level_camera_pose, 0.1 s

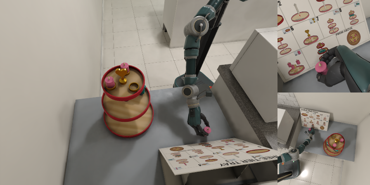R 337 765 294, 65 64 -40, -53 1 -85, 31, tips 15 24 124, 24 70 125, 6 70 125, -10 40 61, -21 40 56. Base. Camera 1579, -2 81 58, 100 3 0
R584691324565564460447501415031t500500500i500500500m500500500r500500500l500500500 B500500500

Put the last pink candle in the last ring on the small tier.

R584688324565564460447501415016t501510498i499495499m500494499r500500497l501501498
